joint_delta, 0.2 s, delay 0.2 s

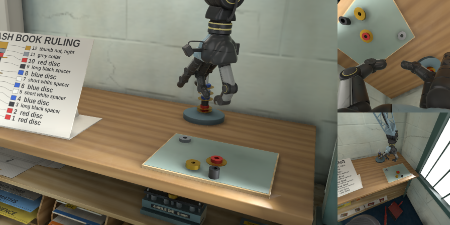R joints 50 51 20 86 -18 46 -92, 670 -453 136, 2 4 -100, 38 92 4, 34, tips 0 -30 158, 30 125 157, 0 28 160, -30 124 157. Torso joints 661. Base. Camera -73 -927 385, 73 61 -32, 65 -76 5

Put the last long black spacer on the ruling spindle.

R564508477533510456498501t500500500i500499500m500500500r500500500 B500500500
